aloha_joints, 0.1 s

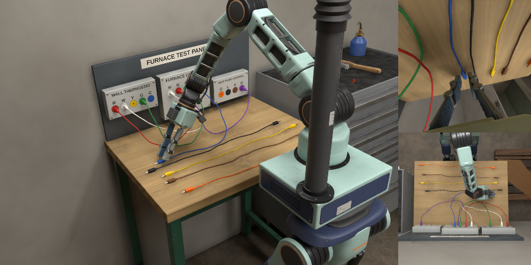R joints -7 48 6 99 51 41 -125, 519 261 35, -4 57 -82, -100 -7 0, 21. Torso joints 408. Base. Camera -622 742 785, 77 -42 -48, -51 -86 -6
[-0.126, 0.841, 0.098, 1.721, 0.884, 0.717, -2.176, 0.15, 0.408, 0.000, 0.000, 0.000]

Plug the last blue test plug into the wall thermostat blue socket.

[-0.119, 0.866, 0.108, 1.716, 0.892, 0.700, -2.193, 0.15, 0.408, 0.000, 0.000, 0.000]
